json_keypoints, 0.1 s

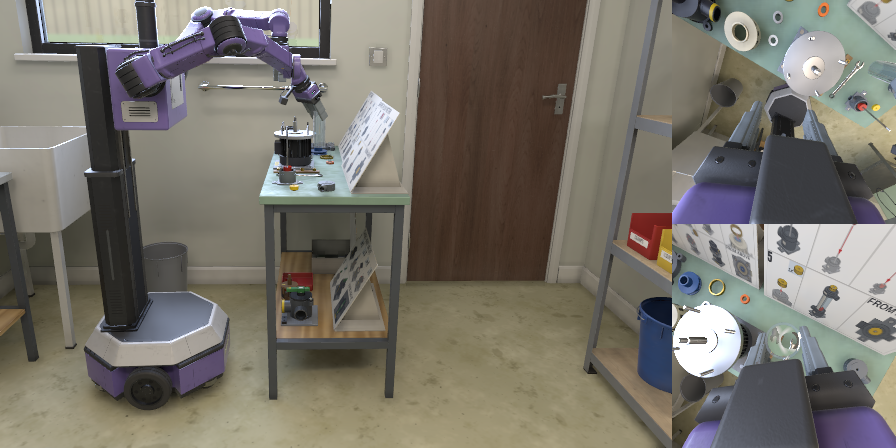R 613 71 1003, 47 34 -82, 59 -81 0, 44. L 470 300 1117, 0 0 -100, 31 -95 0, 60. Base. Camera 511 -1913 1248, 8 95 -32, 100 -8 2
{"right": {"points": [557.1, 30.6, 1101.1, 594.1, 97.2, 1003.0, 632.0, 45.5, 1003.2]}, "left": {"points": [470.8, 299.7, 1236.8, 482.8, 261.7, 1116.8, 458.0, 337.7, 1116.9]}, "base": [0.0, 0.0, 0.000]}

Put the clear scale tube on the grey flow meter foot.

{"right": {"points": [522.2, -1.4, 1145.5, 566.5, 57.5, 1047.1, 594.7, 11.1, 1046.9]}, "left": {"points": [470.2, 299.5, 1237.2, 482.4, 261.5, 1117.2, 457.6, 337.6, 1117.3]}, "base": [-0.1, 0.0, 0.000]}
